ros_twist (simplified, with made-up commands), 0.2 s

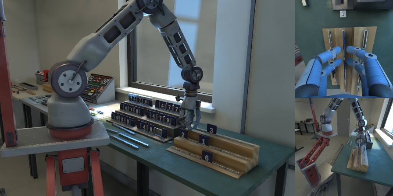R 295 -540 119, 1 1 -100, 43 -90 0, 12, tips 18 -14 146, 18 14 146, -18 14 146, -18 -14 146. Base. Camera -746 -1 516, 93 -29 -22, -30 -95 0

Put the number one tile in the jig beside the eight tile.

twist: {linear: {x: -0.199, y: -0.094, z: -0.002}, angular: {x: 0.00, y: 0.00, z: 0.00}}
gripper: {position: 0.012}
thumb: {thumb_x: 0.000, thumb_y: 0.000, thumb_z: 0.000}
index: {index_x: 0.000, index_y: 0.000, index_z: 0.000}
middle: {middle_x: 0.000, middle_y: 0.000, middle_z: 0.000}
ring: {ring_x: 0.000, ring_y: 0.000, ring_z: 0.000}
cmd_vel: {linear: {x: 0.000, y: 0.000}, angular: {z: 0.00}}
